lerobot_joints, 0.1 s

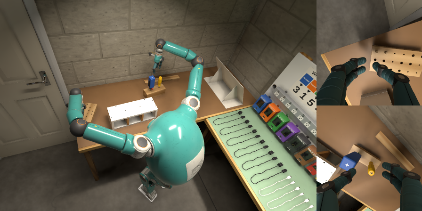R joints 135 85 -96 90 114 -99 103, 492 -341 266, 1 0 -100, 34 -94 1, 60, tips 0 -39 145, 12 37 147, -12 38 147. L joints 120 67 -104 78 -70 80 -15, 579 309 102, -1 5 -100, 69 -72 -4, 14, tips 0 16 146, 12 -15 147, -12 -15 147. Torso joints 432. Base. Camera -257 578 1234, 38 -52 -77, -71 -69 12
{"right_j1.pos": 135.1, "right_j2.pos": 84.7, "right_j3.pos": -95.9, "right_j4.pos": 89.9, "right_j5.pos": 114.1, "right_j6.pos": -99.2, "right_j7.pos": 102.8, "right_grip.pos": 47, "right_thumb_x.pos": 0.0, "right_thumb_y.pos": -39.0, "right_thumb_z.pos": 145.4, "right_index_x.pos": 11.5, "right_index_y.pos": 37.4, "right_index_z.pos": 147.0, "right_middle_x.pos": -11.5, "right_middle_y.pos": 37.9, "right_middle_z.pos": 146.9, "left_j1.pos": 120.1, "left_j2.pos": 67.4, "left_j3.pos": -104.3, "left_j4.pos": 78.0, "left_j5.pos": -70.2, "left_j6.pos": 79.6, "left_j7.pos": -15.2, "left_grip.pos": 11, "left_thumb_x.pos": 0.0, "left_thumb_y.pos": 16.0, "left_thumb_z.pos": 145.8, "left_index_x.pos": 11.5, "left_index_y.pos": -15.1, "left_index_z.pos": 147.0, "left_middle_x.pos": -11.5, "left_middle_y.pos": -15.3, "left_middle_z.pos": 146.8, "t1.pos": 432.1, "forward.pos": 0.0, "left.pos": 0.0, "turn_left.pos": 0.0}

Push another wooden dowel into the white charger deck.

{"right_j1.pos": 133.7, "right_j2.pos": 85.1, "right_j3.pos": -95.2, "right_j4.pos": 87.5, "right_j5.pos": 112.8, "right_j6.pos": -100.2, "right_j7.pos": 83.6, "right_grip.pos": 47, "right_thumb_x.pos": 0.0, "right_thumb_y.pos": -40.1, "right_thumb_z.pos": 145.4, "right_index_x.pos": 11.5, "right_index_y.pos": 37.0, "right_index_z.pos": 147.0, "right_middle_x.pos": -11.5, "right_middle_y.pos": 37.8, "right_middle_z.pos": 146.8, "left_j1.pos": 117.3, "left_j2.pos": 63.8, "left_j3.pos": -103.0, "left_j4.pos": 72.8, "left_j5.pos": -71.7, "left_j6.pos": 78.3, "left_j7.pos": -27.7, "left_grip.pos": 11, "left_thumb_x.pos": 0.0, "left_thumb_y.pos": 16.0, "left_thumb_z.pos": 145.9, "left_index_x.pos": 11.5, "left_index_y.pos": -15.1, "left_index_z.pos": 147.1, "left_middle_x.pos": -11.5, "left_middle_y.pos": -14.8, "left_middle_z.pos": 146.3, "t1.pos": 432.2, "forward.pos": 0.1, "left.pos": 0.2, "turn_left.pos": 0.0}
